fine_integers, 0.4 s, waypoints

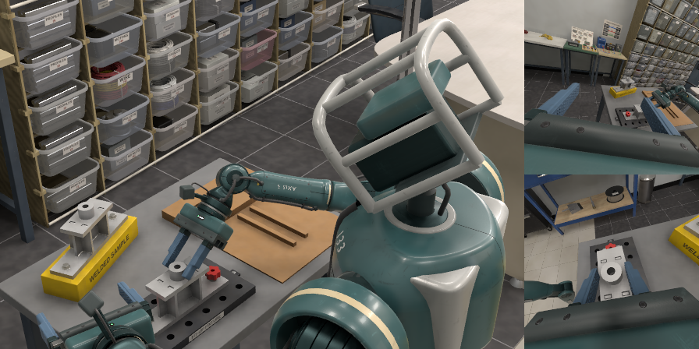R 525 -61 117, 13 77 -62, 99 -17 0, 46. L 395 318 363, 87 -46 -18, -46 -89 3, 110. Base. Camera -261 916 1124, 44 -72 -54, -86 -52 0
52530,-6080,11686,-18486,-15561,-8907,4558,39521,31750,36252,21359,-4968,17606,11000,0,0,0

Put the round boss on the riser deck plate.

52480,-6563,13207,-18486,-15549,-8896,7958,39514,31754,36264,21359,-4969,17609,11000,12,-28,1
